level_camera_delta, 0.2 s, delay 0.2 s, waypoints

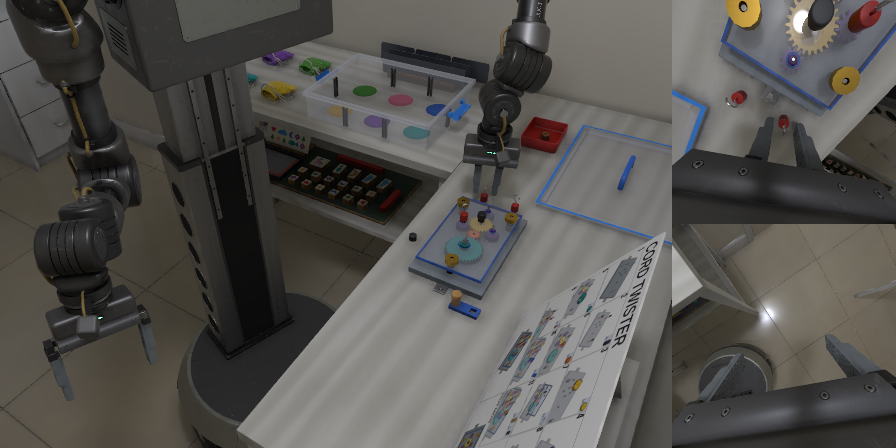R -362 694 504, 4 97 -26, -80 -13 -58, 110. L 296 754 1006, 0 100 0, -97 0 26, 28. Base. Camera 789, -3 64 77, 100 4 0

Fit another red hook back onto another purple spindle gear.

R500500500502500499500 L500521500500500500500 B500500499
